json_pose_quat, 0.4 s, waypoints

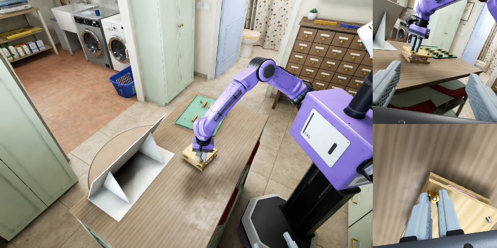R 577 -148 76, 0 1 -100, 96 -28 0, 14. L 467 285 162, 8 -100 6, -99 -7 13, 94. Base. Camera 771 449 868, -14 -73 -67, -98 20 -1
{"right": {"position": [0.577, -0.148, 0.076], "rotation": [0.002, -0.799, -0.601, -0.003], "gripper": 0.014}, "left": {"position": [0.467, 0.285, 0.162], "rotation": [0.529, 0.532, -0.431, 0.501], "gripper": 0.094}, "base": [0.000, 0.000, 0.000]}

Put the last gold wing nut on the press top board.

{"right": {"position": [0.575, -0.158, 0.101], "rotation": [0.002, -0.799, -0.602, -0.003], "gripper": 0.022}, "base": [0.000, 0.000, 0.001]}
